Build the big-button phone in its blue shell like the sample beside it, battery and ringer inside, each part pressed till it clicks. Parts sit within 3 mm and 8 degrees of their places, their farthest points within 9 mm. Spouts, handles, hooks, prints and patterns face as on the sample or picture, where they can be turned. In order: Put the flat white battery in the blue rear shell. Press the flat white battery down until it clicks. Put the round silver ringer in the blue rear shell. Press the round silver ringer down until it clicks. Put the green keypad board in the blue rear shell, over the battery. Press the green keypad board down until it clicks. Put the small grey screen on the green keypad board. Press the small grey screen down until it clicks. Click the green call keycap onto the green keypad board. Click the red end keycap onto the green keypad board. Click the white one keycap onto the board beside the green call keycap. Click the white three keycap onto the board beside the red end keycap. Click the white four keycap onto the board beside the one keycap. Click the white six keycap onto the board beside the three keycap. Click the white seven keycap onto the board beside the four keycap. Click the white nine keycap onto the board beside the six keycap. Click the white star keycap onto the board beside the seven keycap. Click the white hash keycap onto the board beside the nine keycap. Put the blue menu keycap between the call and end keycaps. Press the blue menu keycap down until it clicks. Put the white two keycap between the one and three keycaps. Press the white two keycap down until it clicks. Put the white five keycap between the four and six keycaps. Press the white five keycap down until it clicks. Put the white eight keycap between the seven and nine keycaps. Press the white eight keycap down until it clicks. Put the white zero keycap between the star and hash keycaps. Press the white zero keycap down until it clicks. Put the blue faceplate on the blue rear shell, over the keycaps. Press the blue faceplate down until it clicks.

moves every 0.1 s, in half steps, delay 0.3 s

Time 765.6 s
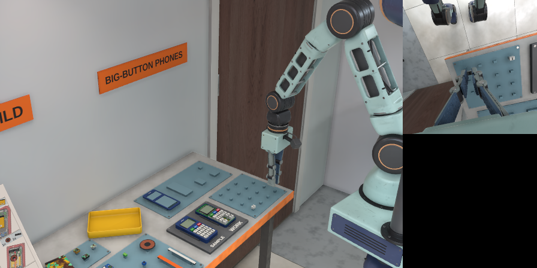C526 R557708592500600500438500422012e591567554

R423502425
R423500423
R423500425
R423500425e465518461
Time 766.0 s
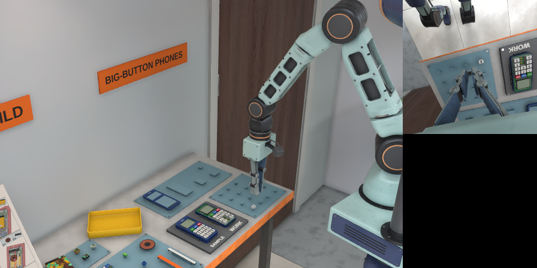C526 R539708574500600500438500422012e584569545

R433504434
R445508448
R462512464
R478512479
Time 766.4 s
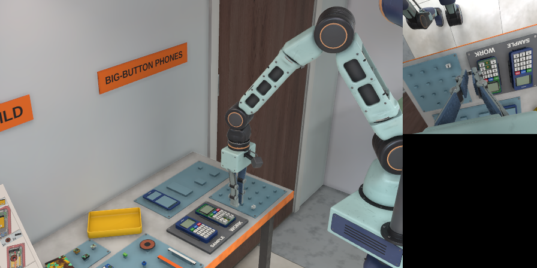C526 R522708559501600500438500422012e576573537

R490510489
R495508497
hold
hold
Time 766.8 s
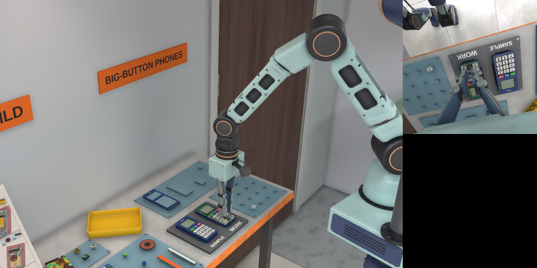C526 R517711553500600500438500422012e572575535

hold
R502504502
R502508502
R502510500
R500506500
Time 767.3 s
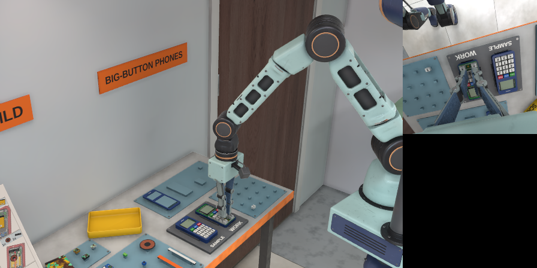C526 R516711553500600500438500422012e572576535

R500504500
hold
hold
hold
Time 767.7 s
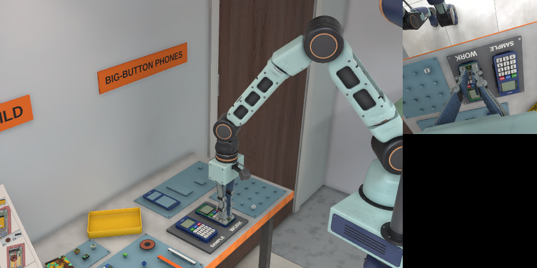C526 R517713553500600500438500422012e571576535

R500500500500500500516
hold
hold
hold
hold
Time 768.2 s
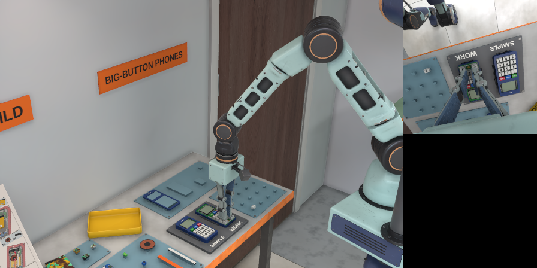C526 R517713553500600500438500422015e571576535

hold
hold
R500500500
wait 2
R500498500
R500496500
R500496500
hold
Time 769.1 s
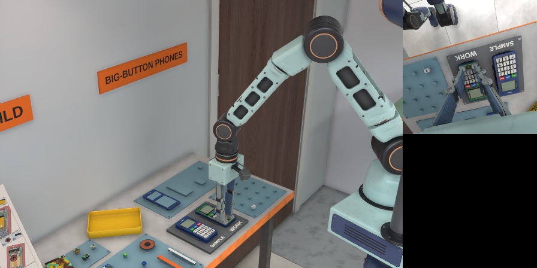C526 R517713553500600500438500422028e571576535

hold
R500500500500500500472
hold
hold
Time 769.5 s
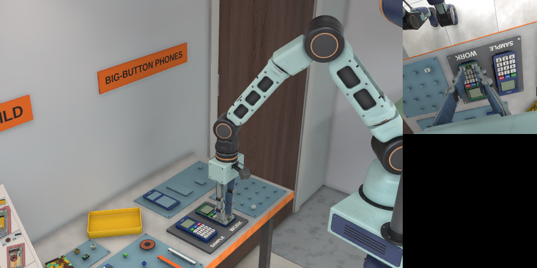C526 R517712553500600500438500422028e571576535

hold
hold
hold
hold
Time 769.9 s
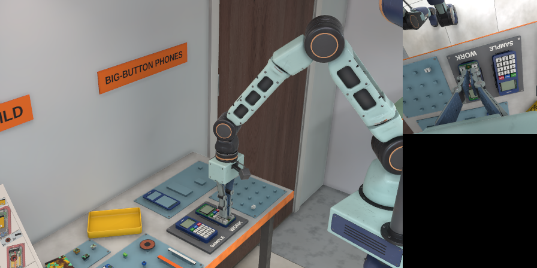C526 R517712553500600500438500422000e571576535

R500502500
R502508500
R502516500
R502522500
R502528500
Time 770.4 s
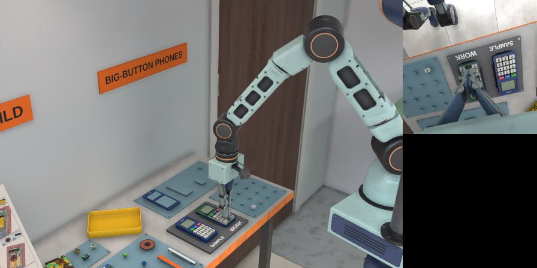C526 R517712553500600500438500422000e571576535

R502534498
R502536498
R502534500
R502514500
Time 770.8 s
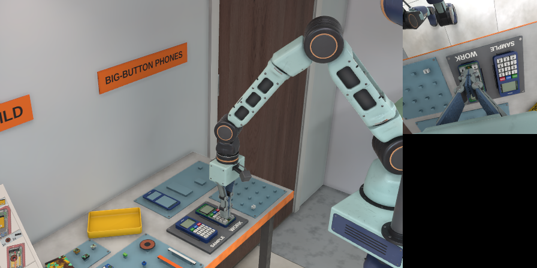C526 R517714553499600500438499422000e570577536

R500496500
R500492500
hold
hold
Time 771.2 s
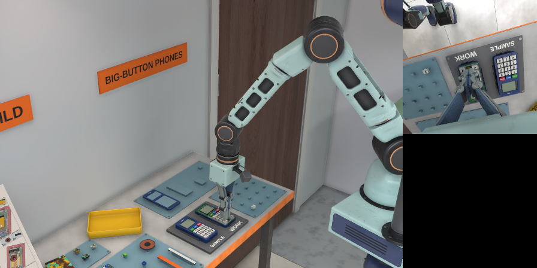C526 R517714553499600500438499422000e571577535

hold
R500488502500500500522
R505478503
R516476510
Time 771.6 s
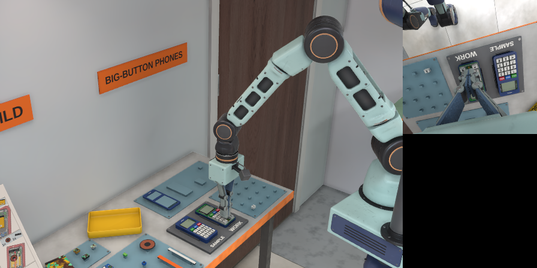C526 R517713553500600500438500422000e571576535

R529482520
R544490533
R560498543
R566500546
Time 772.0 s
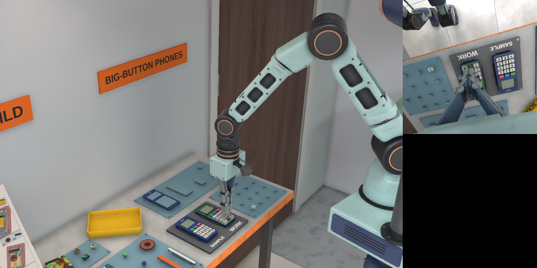C526 R519709554500600500438500422000e576573536

R564500544
R555508538
R539518528
R525524518
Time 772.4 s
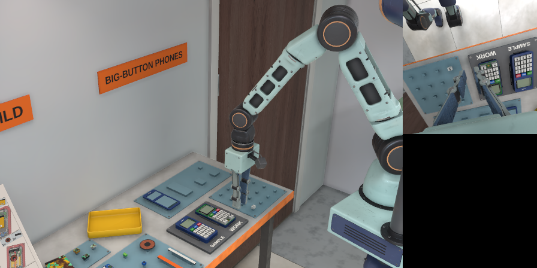C526 R532708564500600499438499422022e583569541

R514526510
R505524503
R500520500
R500512500
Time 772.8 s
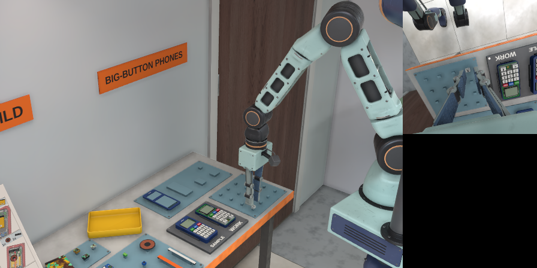C526 R540712569500600499438499422022e582570544

R500506502
hold
R500500500
hold
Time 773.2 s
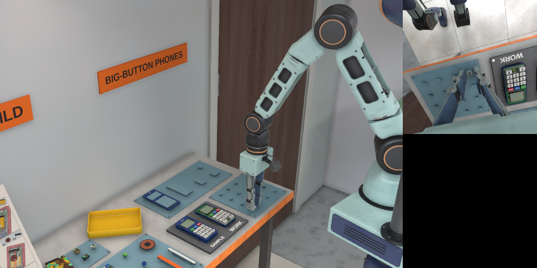C526 R540715569500600500438500422022e580571545

hold
R500500500500500500487
hold
hold
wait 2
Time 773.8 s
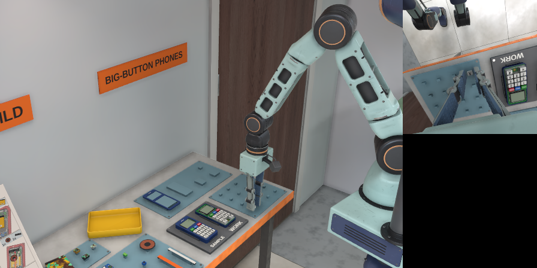C526 R540715569500600500438500422020e580571545

hold
R500490500500500500496
R500474498
R493464493
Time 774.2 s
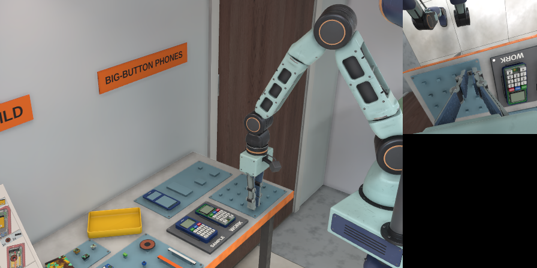C526 R540715569500600500438500422012e580571545

R481468483
R465478469
R451490457
R441498451
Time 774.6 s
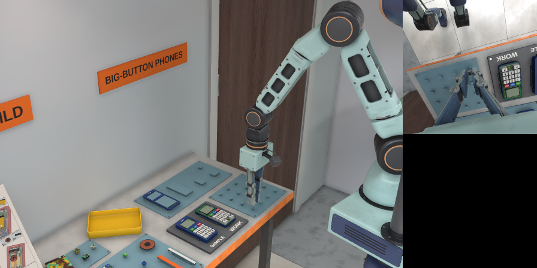C526 R538709568500600500438499422012e584569542

R439502447
R448504452e471516472
R459508462
R471512472
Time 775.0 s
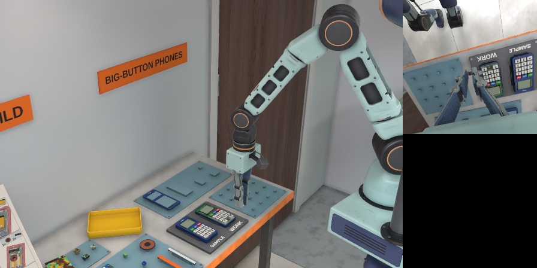C526 R526708557501600500438500422012e579571537

R484514486
R491512493
R497508496
R500504498
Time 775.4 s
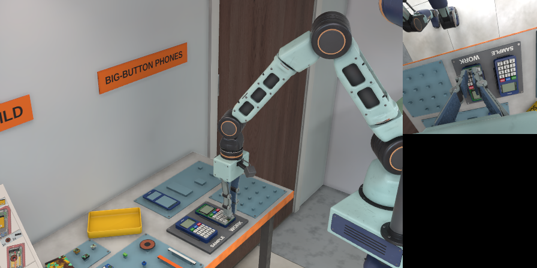C526 R519710551500600500438500422012e574574534

R500502500
hold
hold
hold
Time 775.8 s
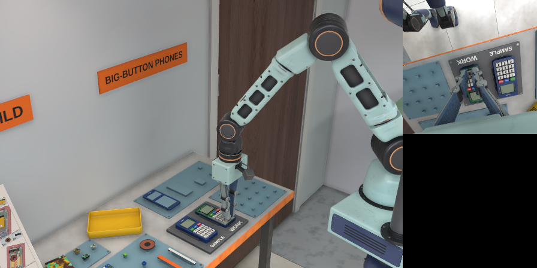C526 R519711551500600500438500422012e573575534

R500504500
R500506500
R500508500
R500506500
R500504500
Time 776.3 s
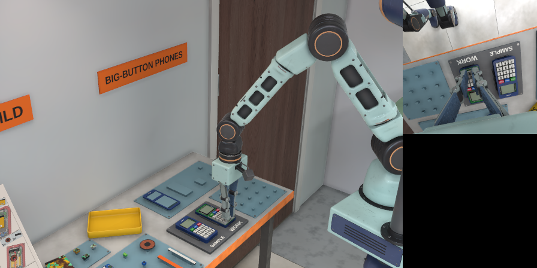C526 R519712551500600500438500422012e573575534

hold
hold
R500500500500500500516
hold
hold
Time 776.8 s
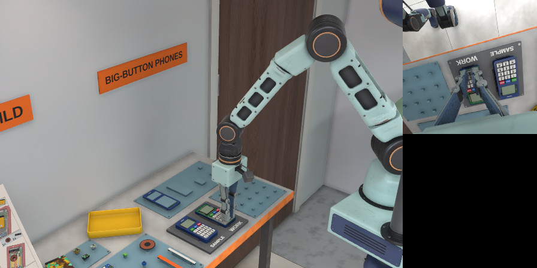C526 R519713551500600500438500422012e572575534

hold
hold
hold
R502500500
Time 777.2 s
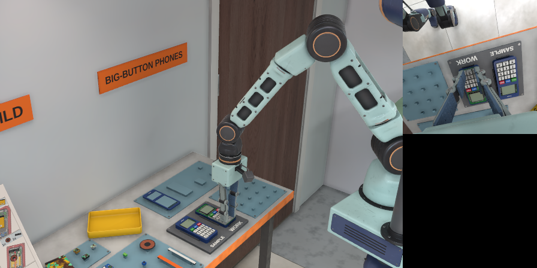C526 R519713551500600500438500422028e572575534

hold
R500498500
hold
R500496500
R500496500
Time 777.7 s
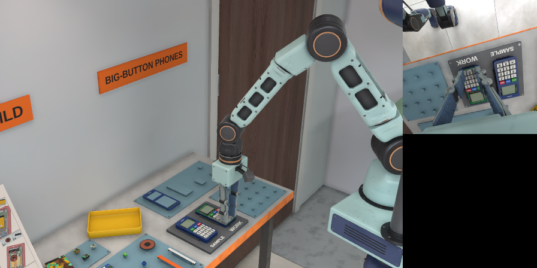C526 R519713551500600500438500422028e572575534

hold
hold
hold
R500500500500500500472
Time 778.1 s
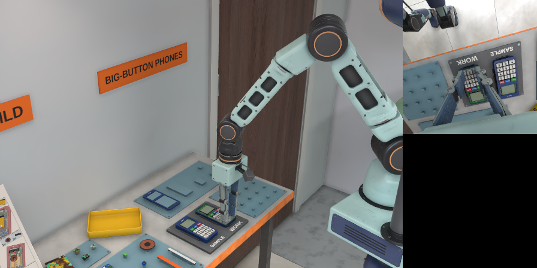C526 R519712551500600500438500422028e573575534

hold
hold
hold
hold
hold
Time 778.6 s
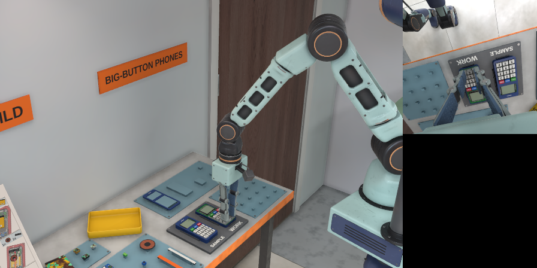C526 R519712551500600500438500422011e573575534

R500502500
R502504500
R502512500
R502520500
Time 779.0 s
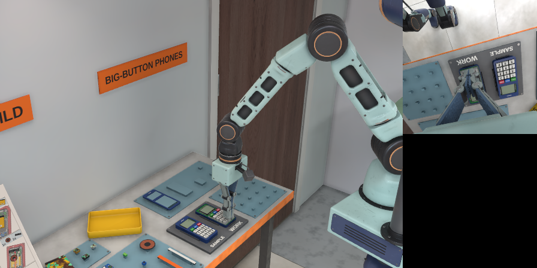C526 R519712551500600500438500422000e573575534

R502524500
R502530500
R502534500
R502534500
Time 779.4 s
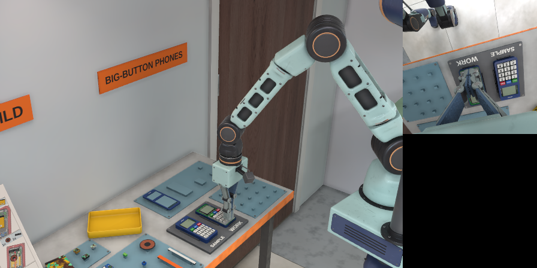C526 R519714551499600500438499422000e572576534

R502524502500500498500
R502504502
R500492502
hold
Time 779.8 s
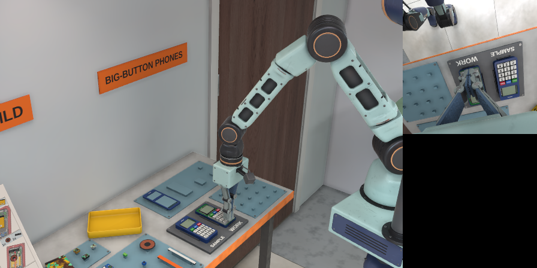C526 R519714551498600500438499422000e572576534

hold
R500498500
hold
R500494500500500500540
